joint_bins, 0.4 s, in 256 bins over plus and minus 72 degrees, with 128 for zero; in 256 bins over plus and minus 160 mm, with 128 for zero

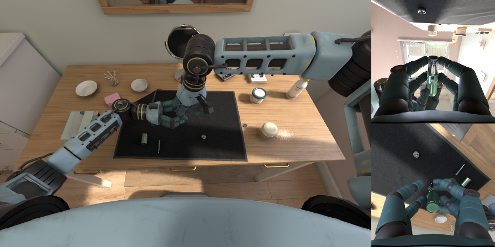R joints 95 24 -99 105 -87 76 138, 417 -7 182, 2 10 -99, -53 84 8, 28, tips 19 -24 131, 19 20 130, -19 21 131, -19 -21 131. L joints 21 35 -42 89 -53 59 -2, 433 12 132, -3 -99 -10, 100 -2 -3, 13, tips 19 15 130, 19 -14 130, -19 -17 130, -19 16 130. Torso joints 683. Base. Head 0 60. Camera 120 1 616, 49 0 -87, 0 -100 0

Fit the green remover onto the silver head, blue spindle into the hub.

128 128 128 128 128 128 128 70 128 132 128 128 124 128 128 126 128 128 131 128 128 128 128 128 128 128 128 0 128 128 128 127 128 127 128 128 127 128 128 128 128 128 128 128 128 128
